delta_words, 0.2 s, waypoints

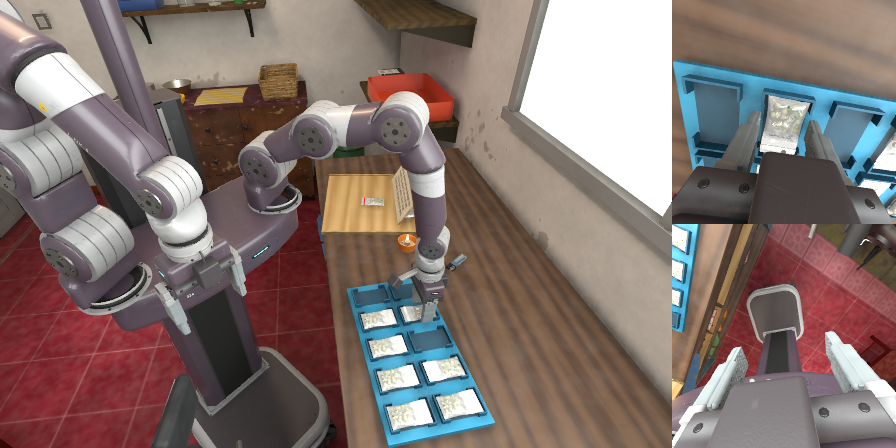R -222 461 394, 0 100 0, -69 0 -72, 94. L 188 747 607, 0 100 0, 17 0 -99, 54. Base. Camera 785, -3 61 79, 100 4 0

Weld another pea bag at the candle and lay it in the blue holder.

R right 0 tipaway 0 L left 5 up 19 away 16 tipaway 0
